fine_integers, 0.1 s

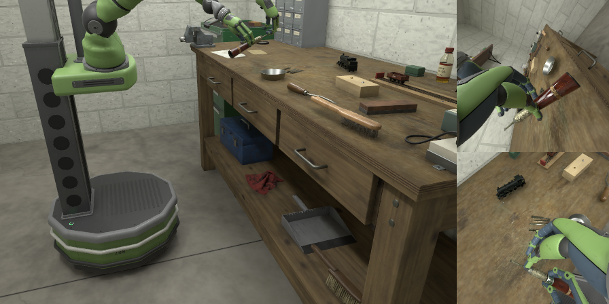R 757 -146 1069, 15 61 -78, 37 -76 -53, 12, tips 15 28 147, 23 55 144, 6 55 144. L 675 -128 1007, 58 -17 -80, -10 96 -27, 23, tips 15 -23 147, 23 -62 144, 6 -61 144. Camera 90 -1688 1230, 27 87 -41, 95 -30 -1
75652,-14582,106909,-24595,-4121,-3463,1228,1516,2755,14663,2313,5515,14404,601,5451,14382,67496,-12806,100668,-2330,25088,-3107,2321,1532,-2331,14699,2310,-6154,14374,593,-6149,14404

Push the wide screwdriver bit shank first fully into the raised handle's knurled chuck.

73214,-20199,108199,-24860,-4183,-4454,1250,1527,2747,14666,2312,5523,14402,576,5450,14382,67574,-12850,100659,-2340,25182,-3069,815,1674,-4664,14554,2085,-4491,13697,544,-5223,14014
